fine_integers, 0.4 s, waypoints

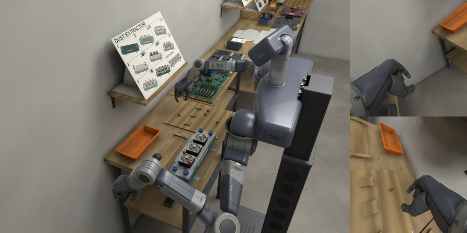R 570 -322 83, 0 1 -100, 71 70 0, 21, tips 15 22 125, 15 72 125, 6 44 74, -10 41 66, -21 39 59. L 418 464 153, -1 0 -100, -100 1 1, 11, tips 15 -29 125, 15 -65 126, 7 -44 74, -10 -40 66, -21 -39 60. Base. Camera -69 1030 1064, 36 -72 -59, -90 -45 -1
57043,-32158,8333,-12103,-28949,-72,2087,1476,2184,12461,1523,7166,12546,630,4376,7442,-969,4058,6578,-2133,3931,5948,41825,46429,15330,22107,-22297,-115,1070,1547,-2877,12458,1529,-6534,12588,660,-4361,7380,-1002,-4001,6612,-2139,-3894,5954,0,0,0

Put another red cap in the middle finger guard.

56134,-29014,7429,-12112,-28959,-65,2113,1474,2132,12454,1498,7169,12576,636,4374,7446,-972,4056,6586,-2115,3933,5957,41855,46433,15316,22105,-22295,-115,1019,1605,-2885,12442,1515,-6522,12583,654,-4383,7400,-1007,-3993,6613,-2067,-3908,5958,-1,6,2
